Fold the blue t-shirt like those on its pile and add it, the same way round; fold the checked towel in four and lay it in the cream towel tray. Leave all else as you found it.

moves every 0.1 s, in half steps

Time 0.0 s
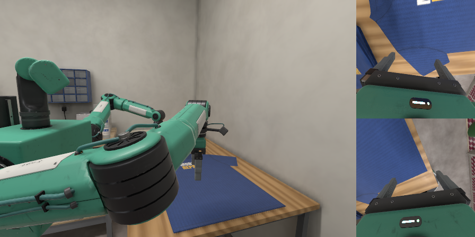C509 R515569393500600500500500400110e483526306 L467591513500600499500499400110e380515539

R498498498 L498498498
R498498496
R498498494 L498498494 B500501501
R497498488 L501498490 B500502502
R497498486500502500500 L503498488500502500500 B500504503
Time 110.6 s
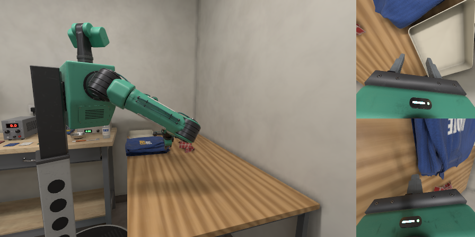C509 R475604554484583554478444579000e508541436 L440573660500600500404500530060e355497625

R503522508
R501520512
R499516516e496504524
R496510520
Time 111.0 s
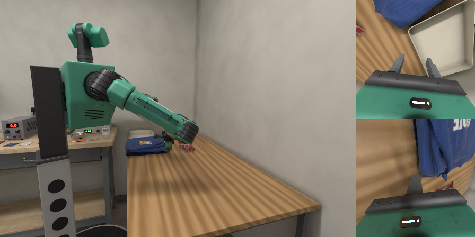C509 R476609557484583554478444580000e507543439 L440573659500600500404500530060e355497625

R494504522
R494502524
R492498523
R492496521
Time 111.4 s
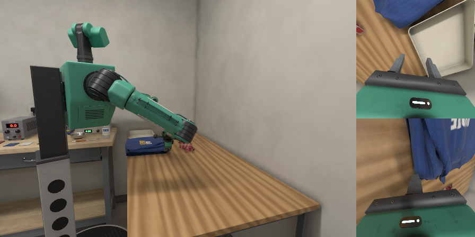C509 R475610563484583554478444580000e505544445 L440573660500600500404500530060e355497625

R492492521
R494486522
R494484520
R492486519
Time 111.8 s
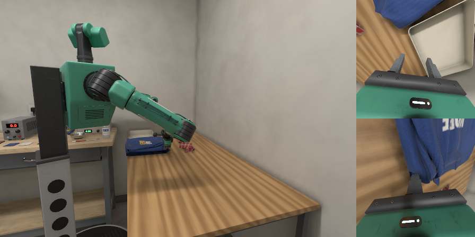C509 R473608568484583554477444579000e505544449 L440573660500600500404500530060e355497625

R492492521
R490494523
R490496523
R492498519
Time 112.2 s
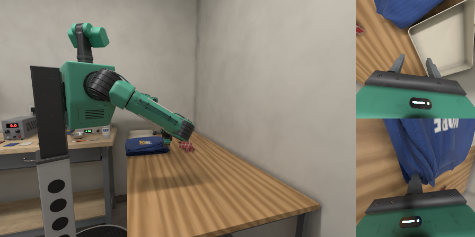C509 R472607573484583554478444580000e503544454 L440573660500600500404500530060e355497625

R493498517e494496524
R495500514
R497500510
hold
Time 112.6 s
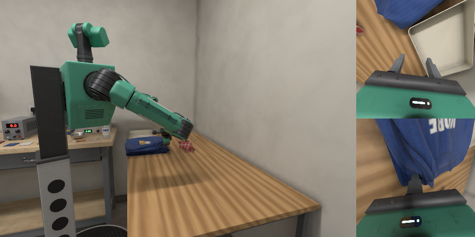C509 R471606576484583554478444580000e502543458 L440573660500600500404500530060e355497625

R500500500
hold
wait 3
R500498496
R503494490
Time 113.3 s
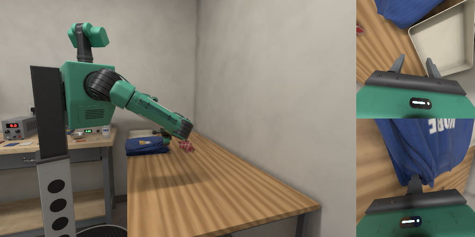C509 R471606576484583554477444580000e502543458 L440573660500600500404500530060e355497625

R507488485
R512478475
R513472467
R515470463
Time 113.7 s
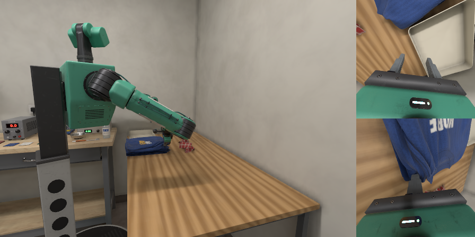C509 R473602571484583554478444579000e505541453 L440573660500600500404500530060e355497625

R513470465
R513472465
R513472463
R513472463e516478469
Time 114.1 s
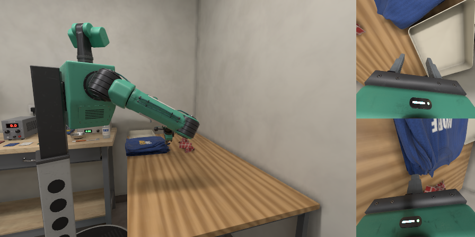C509 R476596564485583554478444579000e508538446 L440573660500600500404500530060e355497625

R513472465
R513476467
R510480471
R506484476
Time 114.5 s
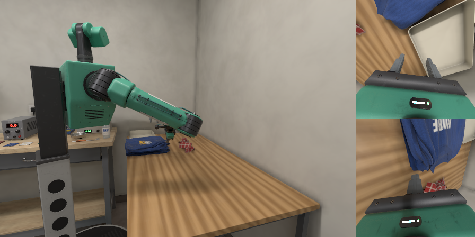C509 R479591558485583554478444579000e511535439 L440573659500600500404500530060e355497625

R505488484
R501494490
hold
hold
hold
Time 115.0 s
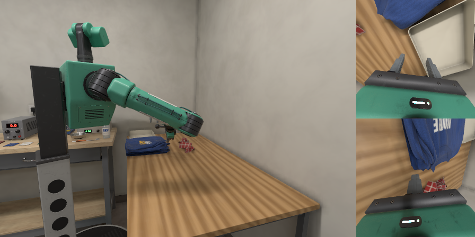C509 R479591556484583554478444579000e511534437 L440573660500600500404500530060e355497625

R501498510496498498540
R506498527488498497500
R507498545480500494500
R508498555477500492500
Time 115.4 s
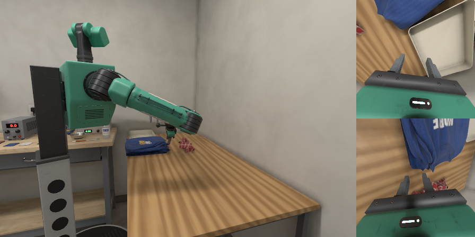C509 R480591562486587547476451584040e511532446 L440573659500600500404500530060e355497625

R507496559475500492500
R505496559473500492500
R502498558471500490500
R498500556471500490500
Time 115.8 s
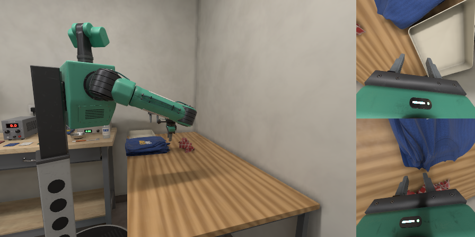C509 R482591575491596528473471592040e506527469 L440573660500600500404500530060e355497625

R494506556473502490500
R492518552473500492500
R493530544473500492500
R493540534475500492500
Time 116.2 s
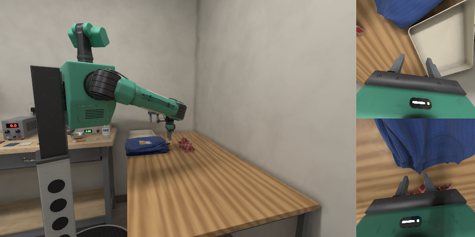C509 R480595587497600507472492596040e494524491 L440573660500600500404500530060e355497625

R497546518485500493500
R498546504
R500538496
R502526496
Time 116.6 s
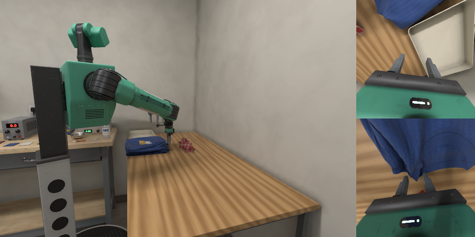C509 R480605589500600500472500596040e485527498 L440573660500600500404500530060e355497625

R500510498
R498502498
hold
hold
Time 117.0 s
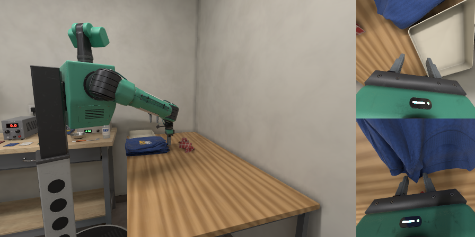C509 R480607589500600500472500596040e485528499 L440573660500600500404500530060e355497625

R500498496500500500497
R500498496500500500496
hold
R498496496500500500497
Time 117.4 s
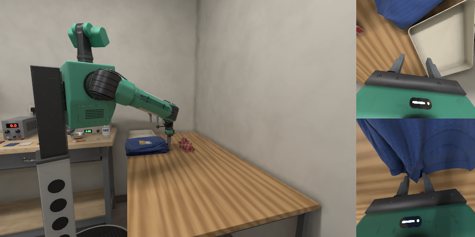C509 R480607589500600500472500596036e485528499 L440573660500600500404500530060e355497625

hold
R498498498500500500497
R500498498
R500498496502500500497
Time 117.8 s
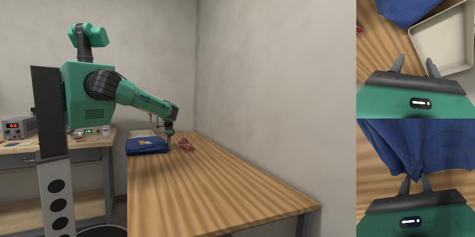C509 R480607589500600500472500596030e484528499 L440573660500600500404500530060e355497625

hold
R498498496500500500497
hold
R498498498500500500497
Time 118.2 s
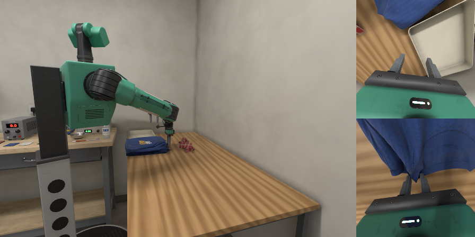C509 R480607589500600500472500596024e485528499 L440573660500600500404500530060e355497625

hold
R500496496500500500497
hold
R500498498500500500497
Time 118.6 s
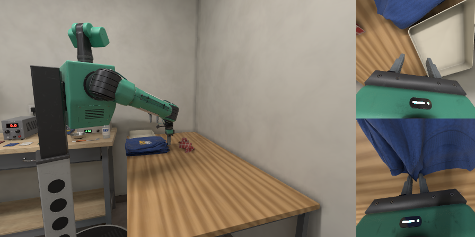C509 R480607589500600500472500596018e485528499 L440573660500600500404500530060e355497625

hold
R498498496500500500497
hold
R500498496502500500497
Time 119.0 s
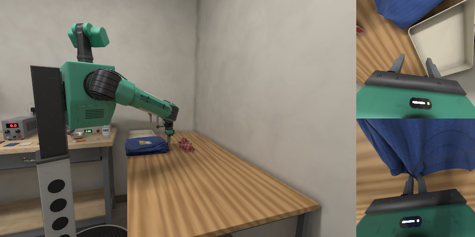C509 R480607589500600500472500596012e485528499 L440573660500600500404500530060e355497625

hold
R498498498500500500497
hold
hold
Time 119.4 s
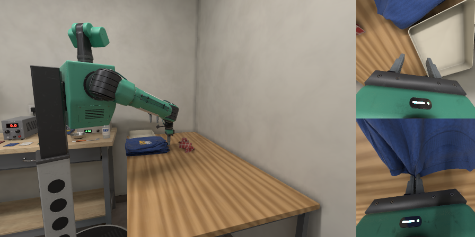C509 R480607589500600500472500596003e485528499 L440573660500600500404500530060e355497625

R500496496
hold
hold
hold
R498492498
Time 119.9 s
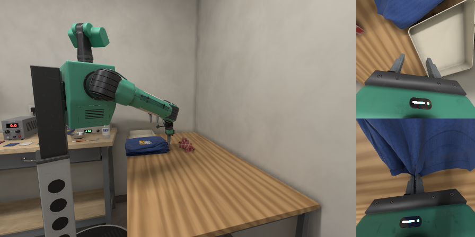C509 R480607589500600500472500596003e485528499 L440573660500600500404500530060e355497625

R498486496
R500478496
R500472494
R501470492
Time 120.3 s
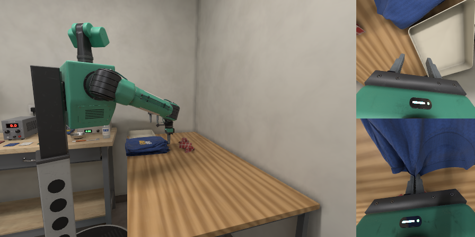C509 R480603589500600500472500596003e486526498 L440573660500600500404500530060e355497625

R501472488
R503478482
R504486476
R506492472
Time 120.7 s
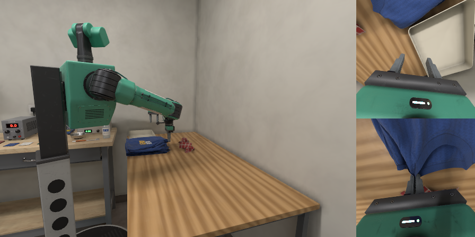C509 R480598586500600500472500596003e490524495 L440573660500600500404500530060e355497625

R506496470
R508504473
R508512479
R505516486
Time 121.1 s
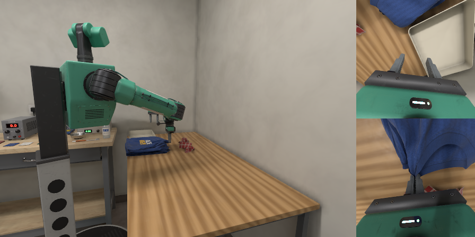C509 R482599581500600500472500596003e494525490 L440573660500600500404500530060e355497625

R503516492
R502514494
R500510496
hold
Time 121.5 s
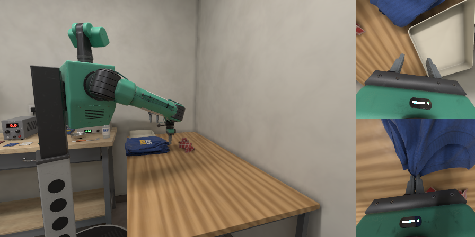C509 R482603580500600500472500596003e494526490 L440573660500600500404500530060e355497625

hold
hold
hold
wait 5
R498502506
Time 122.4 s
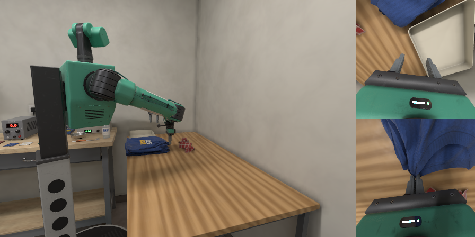C509 R482603581500600500472500596003e494527490 L440573660500600500404500530060e355497625

R495506514
R493506517
R495504516
R495502508
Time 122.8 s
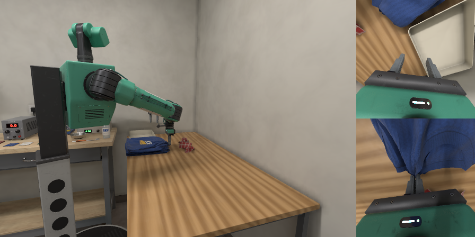C509 R481605584500600500472500596003e490527494 L440573660500600500404500530060e355497625

hold
hold
hold
R500498498500500500517
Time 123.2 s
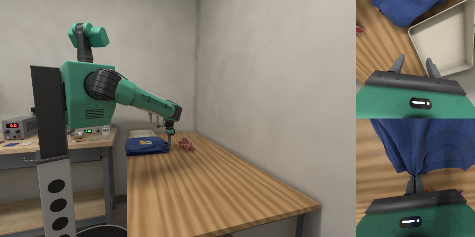C509 R481605585500600500472500596003e490527494 L440573660500600500404500530060e355497625

hold
hold
hold
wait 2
R504482498500500500520
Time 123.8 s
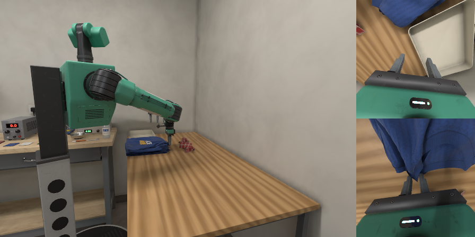C509 R481605585500600500472500596020e489527494 L440573660500600500404500530060e355497625

R510466499
R516448497
R521436492
R523430484
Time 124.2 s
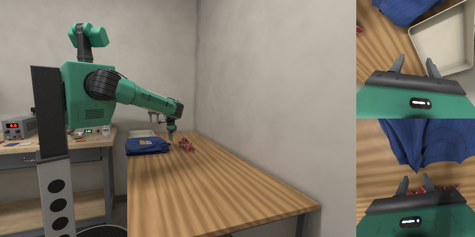C509 R484595585500600500472500596040e493522493 L440573660500600500404500530060e355497625

R524430476
R525436466
R523444458
R522454454
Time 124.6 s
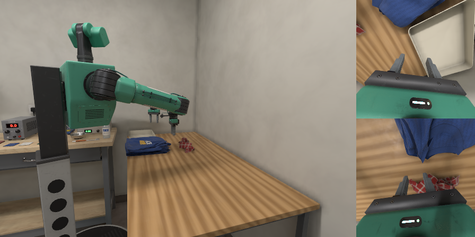C509 R490582579500600500472500596040e501516486 L440573660500600500404500530060e355497625

R518462455
R513474465
R508482475
R503490484
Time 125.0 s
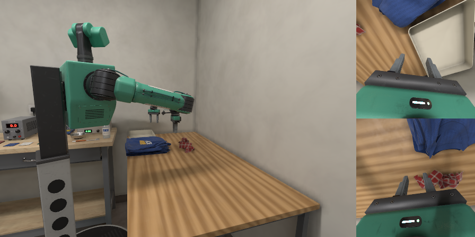C509 R493576571500600500472500596040e506513479 L440573660500600500404500530060e355497625

hold
hold
hold
B503500497
B513501486
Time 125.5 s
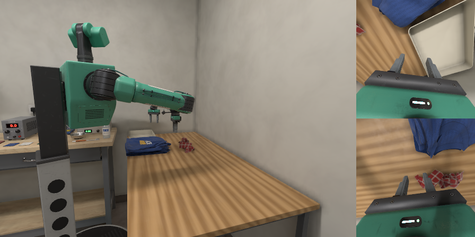C509 R493575571500600500472500596040e507513478 L441573660500600500405500530060e356497626

R502500498 B525502474
B533502465
B533502465
L500498496 B526502472
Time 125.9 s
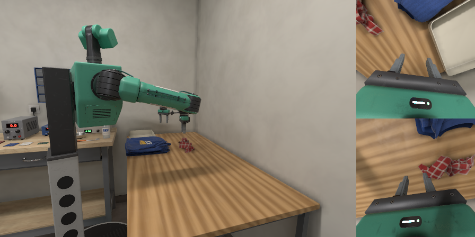C509 R513576568500600499481501598040e516513474 L468574661500600499408500538060e380497634

B514501485
hold
hold
hold
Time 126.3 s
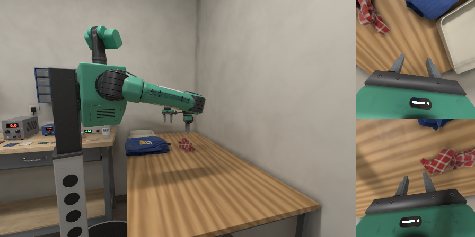C509 R516575566500600500484500599040e519513472 L474573660500600500409500541060e385496637

hold
hold
hold
hold
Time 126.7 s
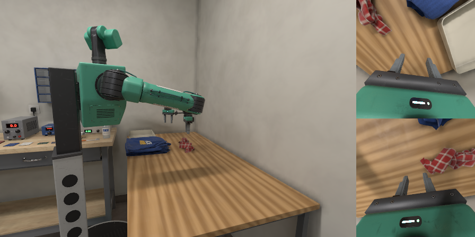C509 R517576566500600499484500599040e518513472 L475573660500600499409500541060e386497636

hold
hold
hold
R500506498e498508506 L500504496e510510497
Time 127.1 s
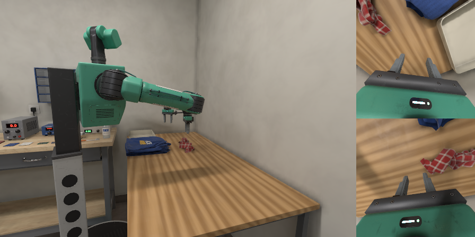C509 R516575566500600500484500599040e519513472 L475573660500600500409500541060e386497636

R498520498e498522506 L500518496e508524497
R498534496e498538504 L498534498e508540497
R500546496e496546504 L498546498e510548497
R500546498e496544506 L498544498e510544497
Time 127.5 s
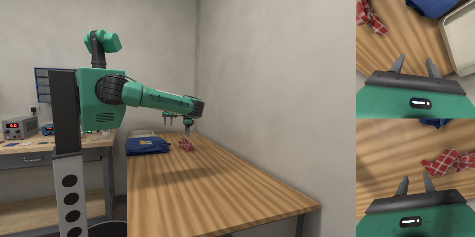C509 R517583566500600500484500599040e518520472 L475580660500600499409500541060e386503636

R498538498e498540506 L500538496e510540497
R498536496e498542504 L500536496e508544497
R498532496e498538504 L498532496e508542497
R500524498e500532506 L498522498e508534499
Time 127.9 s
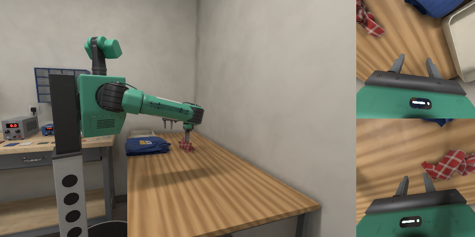C509 R516591566500600500484500599040e518528472 L475589660500600500409500541060e386512636

R500510498e500520506 L498508498e506522500
hold
hold
hold
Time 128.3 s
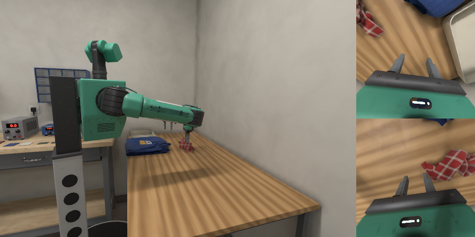C509 R517593566500600500484500599040e519530472 L475590660500600500409500541060e386514636

hold
R496500502502492500500 L504500496500498500475
R491500507502484498500 L507498492500494500500
R487498515504474498500 L509498489500490500500
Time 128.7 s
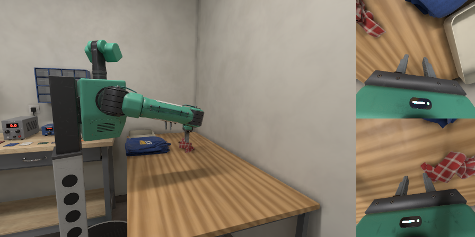C509 R516593567500600500478500598040e518530473 L475591660500600499408500539035e387514636

R486498519506468498500 L511498489500488500500
R484498521506466498500 L515498487500486500500
R484498521506464496500 L517498485502486500500
R484498521506464496500 L517500483502486500500
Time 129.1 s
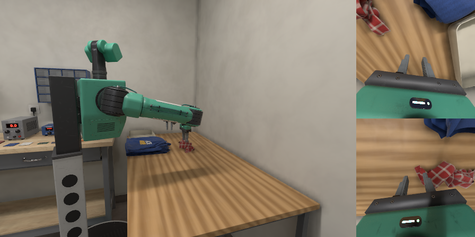C509 R513593571501600504458497591040e517530476 L478591658500600499405500531035e389515635

R486500521506464496500 L515500485500486500500
R486500521506464498500 L515500485500486500500
R486498521506466498500 L517500483500486500500
R486498519506466496500 L517500483500488500500
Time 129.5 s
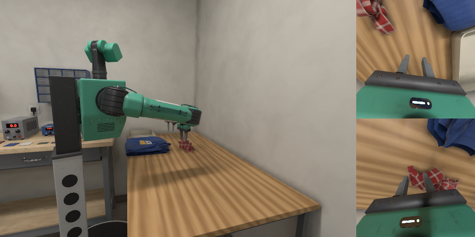C509 R510593577501600509433494574040e516530479 L482591655500600500402500519035e393515634

R486500519506464496500 L517500483500488500500
R486500521506464498500 L517502481502486500500
R488500521506464498500 L517502481502486500500
R488500521506464496500 L517502481500486500500
